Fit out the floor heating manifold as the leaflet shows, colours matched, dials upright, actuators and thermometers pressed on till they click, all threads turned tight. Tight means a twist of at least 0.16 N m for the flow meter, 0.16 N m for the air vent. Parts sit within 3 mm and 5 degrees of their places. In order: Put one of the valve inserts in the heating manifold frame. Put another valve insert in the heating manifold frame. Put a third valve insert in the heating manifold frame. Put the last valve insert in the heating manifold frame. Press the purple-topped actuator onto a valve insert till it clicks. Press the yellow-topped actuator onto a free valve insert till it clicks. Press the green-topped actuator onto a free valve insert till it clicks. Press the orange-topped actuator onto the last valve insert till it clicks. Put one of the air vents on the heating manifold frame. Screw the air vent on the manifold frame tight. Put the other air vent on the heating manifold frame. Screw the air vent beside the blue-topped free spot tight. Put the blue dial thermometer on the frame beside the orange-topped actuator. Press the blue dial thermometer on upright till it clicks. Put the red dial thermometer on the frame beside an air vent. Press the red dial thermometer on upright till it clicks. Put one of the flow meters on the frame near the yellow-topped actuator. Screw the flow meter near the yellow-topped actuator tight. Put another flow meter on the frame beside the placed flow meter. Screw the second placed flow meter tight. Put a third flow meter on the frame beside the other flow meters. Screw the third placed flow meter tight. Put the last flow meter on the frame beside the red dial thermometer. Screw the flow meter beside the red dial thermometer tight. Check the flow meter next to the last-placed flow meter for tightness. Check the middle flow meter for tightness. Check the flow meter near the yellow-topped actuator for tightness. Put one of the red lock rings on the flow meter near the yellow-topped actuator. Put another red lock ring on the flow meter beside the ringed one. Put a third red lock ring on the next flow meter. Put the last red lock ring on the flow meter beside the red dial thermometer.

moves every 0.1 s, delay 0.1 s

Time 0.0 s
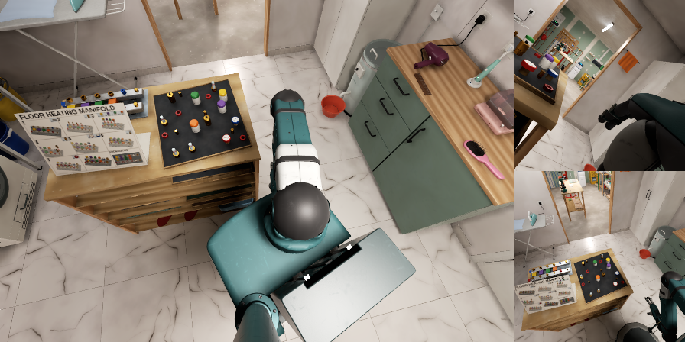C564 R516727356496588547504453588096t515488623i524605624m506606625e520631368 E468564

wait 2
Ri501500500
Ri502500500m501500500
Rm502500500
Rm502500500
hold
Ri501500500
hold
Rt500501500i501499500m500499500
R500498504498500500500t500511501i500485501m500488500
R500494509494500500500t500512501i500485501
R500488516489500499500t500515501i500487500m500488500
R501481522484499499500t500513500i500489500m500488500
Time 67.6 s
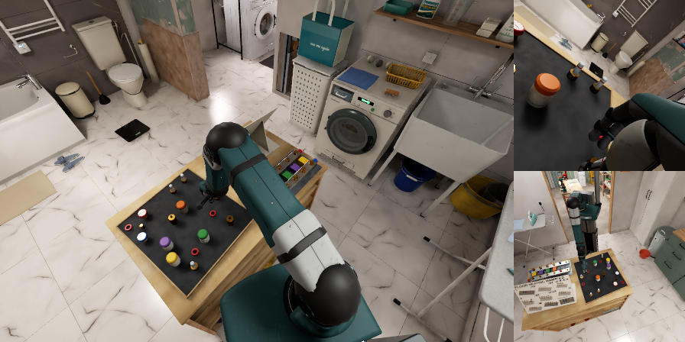C552 R436724386501600500436500577027t515526625i524568625m506568625e481591339 E482552

R445501480500490501500
R445502480500490501500
R445502480500491500500
R445502479500491500500
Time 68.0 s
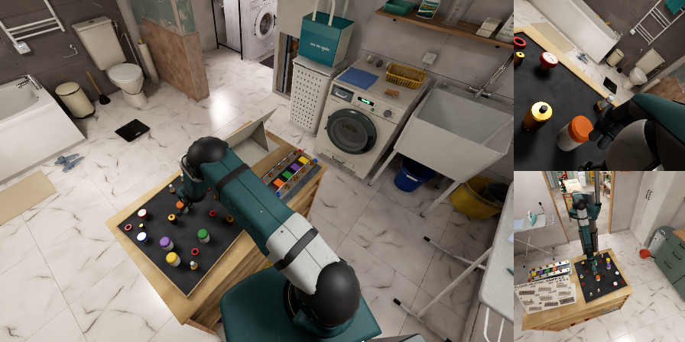C552 R416725379500600500427500568027t515526625i524568625m506568625e471596332 E482552

R446501480500491501500
R446502480500491501500
R446502480500492501500
R445503480500492501500
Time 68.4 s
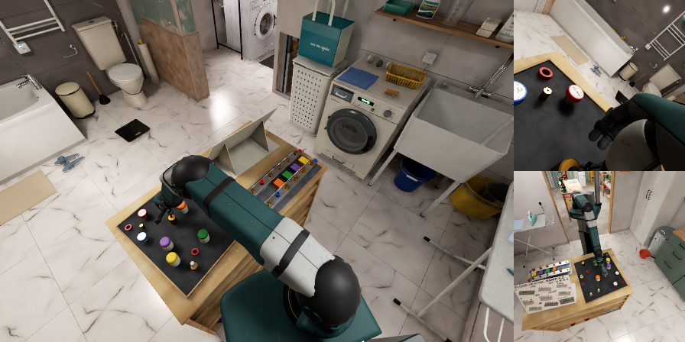C552 R394726371500600500419500559027t515526625i524568625m506568625e463604325 E482552

R446505480500492500500
R447508480500493500500
R457512484500494501500
R469515489500496501500
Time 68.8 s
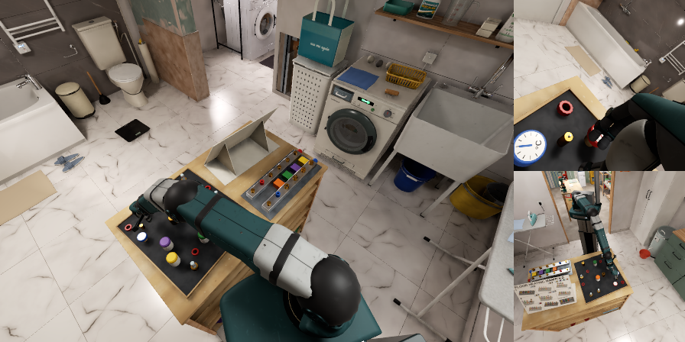C552 R374729363501600500413501550027t515526625i524568625m506568625e458619318 E482552

R484512494
hold
hold
R500500500
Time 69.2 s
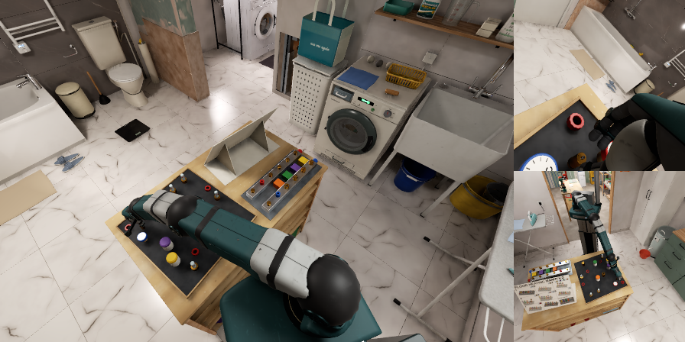C552 R370732361500600500413500549027t515526625i524568625m506568625e458627316 E482552

hold
hold
R501508500
R501515500
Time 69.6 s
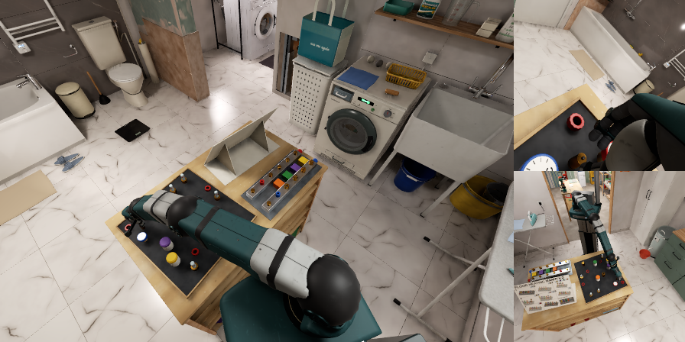C552 R370735361500600500413500549027t515526625i524568625m506568625e458628316 E482552

R501519500
R501517500
R501511500
hold
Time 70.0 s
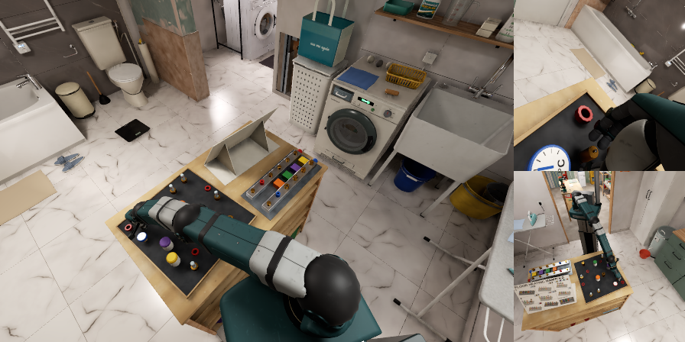C552 R370740361500600500413500549027t515526625i524568625m506568625e460636316 E482552

hold
hold
Rt500506500i500496501m501496501
hold
Ri500495500m500495500
